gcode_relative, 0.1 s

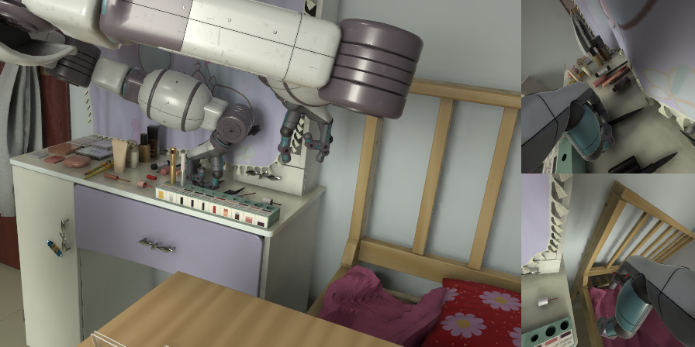R 654 -377 187, 1 6 -100, 78 -63 -3, 44, tips 20 14 150, 22 102 151, 9 54 92. L 713 -47 0, 1 0 -100, -4 -100 0, 0, tips 24 -46 133, 28 -69 136, 8 -55 87. Base. Camera -440 -879 551, 82 46 -33, 51 -86 8

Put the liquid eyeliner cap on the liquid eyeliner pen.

T1 G91 G1 X-1.7 Y2.9 Z2.2 A0.0 B0.0 C-0.5 S44.0
T2 G91 G1 X-0.4 Y1.1 Z4.9 A-0.1 B0.4 C-0.5 S0.0
